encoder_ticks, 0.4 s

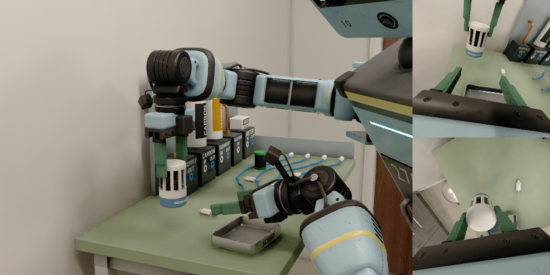R joints 125 38 -79 93 93 -103 97, 552 -205 150, 0 -1 -100, -67 -75 0, 56. L joints 72 11 -71 125 -4 -65 -133, 441 -135 91, 67 -68 -28, -71 -70 1, 84. Torso joints 333. Base. Camera 624 784 412, -14 -97 -20, -99 15 -1
3475,2477,1149,3101,3105,874,3152,56,2870,2171,1237,3465,2003,1306,536,84,333,0,0,2048

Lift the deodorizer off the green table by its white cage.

3498,2515,1134,3272,3165,892,3338,46,2869,2171,1237,3465,2003,1306,536,84,334,0,0,2048
